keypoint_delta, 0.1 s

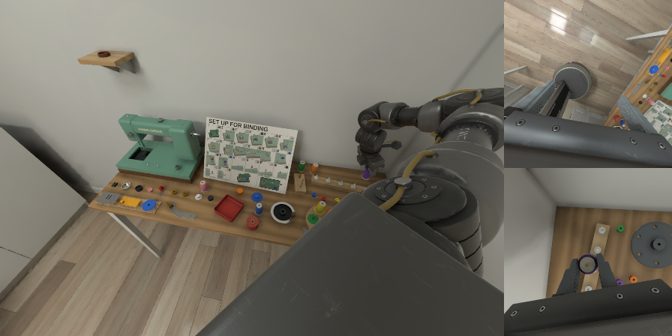R 509 596 544, 44 90 6, 13 1 -99, 30. L -425 259 0, 0 100 0, -1 0 100, 110. Base. Camera 740, 0 73 68, 100 0 0

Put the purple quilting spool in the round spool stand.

R514492479508501471492500490 L500500500 B500500500
